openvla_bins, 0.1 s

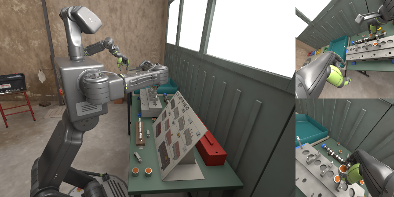R 62 -94 1166, -8 78 62, 95 -13 29, 15, tips 15 26 124, 15 65 125, 7 45 62, -10 42 56, -22 42 51. L -194 -239 1183, -2 91 40, -82 21 -53, 25, tips 15 -19 124, 15 -75 125, 6 -44 74, -10 -40 66, -21 -39 60. Base. Camera 1403, 3 -91 -40

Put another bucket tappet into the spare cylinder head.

123 136 140 129 131 130 0 128 128 128 128 128 128 128 128 128 128 128 128 128 128 128 128 128 128 128 128 128 67 128 128 128 128 128 128 128 128 128 128 128 128 128 128 128 128 128 128
